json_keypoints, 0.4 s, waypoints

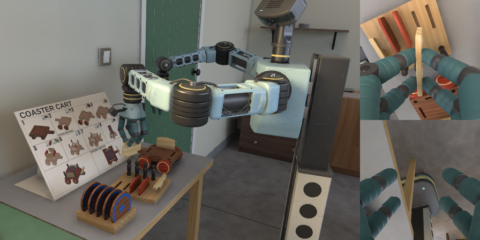R 561 -223 158, 1 -1 -100, -30 -95 0, 47, tips 19 -32 131, 19 32 131, -19 31 131, -19 -31 131. L 492 256 174, 0 0 -100, 91 -40 0, 0, tips 19 6 130, 19 -9 130, -19 -8 131, -19 8 130. Base. Camera 91 1117 533, 26 -92 -28, -96 -28 5
{"right": {"points": [559.7, -222.1, 278.3, 570.9, -191.0, 158.2, 550.9, -254.9, 158.5], "thumb": [18.5, -31.6, 131.3], "index": [18.6, 31.6, 131.4], "middle": [-18.6, 31.0, 130.8], "ring": [-18.6, -31.5, 131.2]}, "left": {"points": [492.0, 255.4, 293.5, 501.4, 251.8, 173.5, 483.1, 259.9, 173.5], "thumb": [18.8, 6.2, 130.0], "index": [18.6, -8.8, 130.2], "middle": [-18.6, -7.6, 131.1], "ring": [-18.6, 7.5, 130.1]}, "base": [0.0, 0.0, 0.000]}

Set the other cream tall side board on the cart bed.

{"right": {"points": [559.7, -222.3, 278.4, 570.8, -191.2, 158.3, 550.8, -255.0, 158.5], "index": [18.6, 31.5, 131.5], "middle": [-18.6, 30.8, 130.9], "ring": [-18.6, -31.4, 131.2]}, "left": {"points": [481.2, 187.3, 337.3, 488.1, 180.1, 217.3, 474.9, 195.1, 217.3], "thumb": [18.7, -19.9, 112.5], "index": [18.6, 29.0, 99.9], "middle": [-18.6, 32.2, 97.9], "ring": [-18.6, -30.0, 99.8]}, "base": [0.0, -0.1, 0.000]}
